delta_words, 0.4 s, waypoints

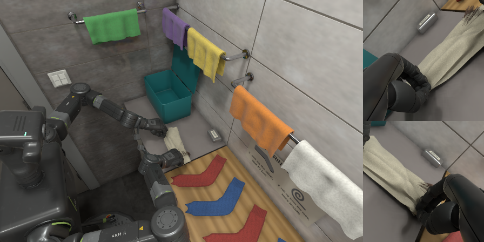R -35 886 561, 14 96 23, 75 -25 61, 0, tips 15 47 121, 21 57 125, 4 55 124, -13 51 121, -27 53 109. L -109 891 726, 22 97 11, -94 24 -23, 0, tips 15 -49 120, 20 -56 125, 5 -52 123, -12 -51 122, -28 -53 109. Base. Camera 1755, 0 73 69, 100 0 0

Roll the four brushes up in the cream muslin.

R left 2 up 4 near 1 tipnear 1t500494501i500499499m500502500r500506501l500506500 L left 2 up 4 near 1t501508503i501500499m499495501r500494500l500495500
